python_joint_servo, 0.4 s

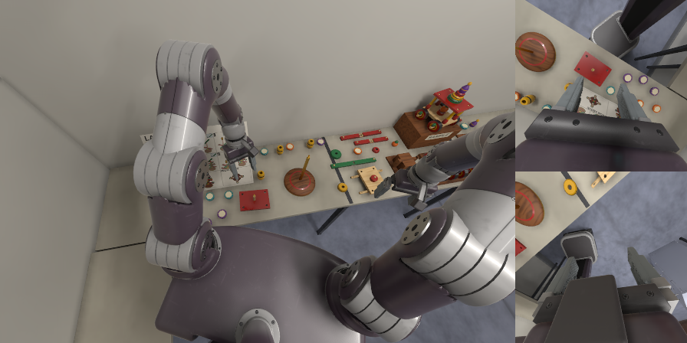R joints 25 23 19 109 0 30 -25, 385 -340 277, 0 0 -100, 0 -100 0, 94. L joints 3 31 18 107 18 40 26, 374 161 246, -24 -21 -95, -70 72 2, 62. Torso joints 855. Base. Camera 8 16 914, 49 13 -86, 25 -97 0
right.servo_j([0.436, 0.396, 0.331, 1.898, 0.000, 0.516, -0.436])
right.gripper.move(0.094)
left.servo_j([0.056, 0.539, 0.317, 1.867, 0.315, 0.700, 0.449])
left.gripper.move(0.062)
torso.move(0.855)
base.move(0.000, 0.000, 0.000)

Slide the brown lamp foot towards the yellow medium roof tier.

right.servo_j([0.437, 0.397, 0.331, 1.898, 0.000, 0.516, -0.437])
left.servo_j([0.043, 0.750, 0.381, 1.695, 0.872, 0.703, 0.491])
left.gripper.move(0.048)
